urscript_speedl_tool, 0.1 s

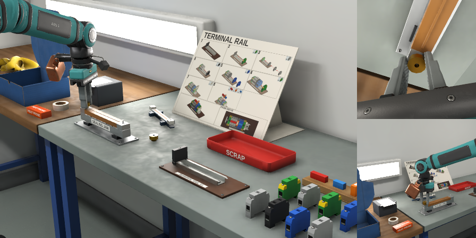R -318 562 1849, 1 100 0, -27 0 -96, 25. Camera 635, -1 32 95, 100 3 0

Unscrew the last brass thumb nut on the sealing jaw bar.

speedl(in_tool([0.000, 0.007, 0.000, 0.02, -0.07, -2.09]), a=5)
rq_move(254)
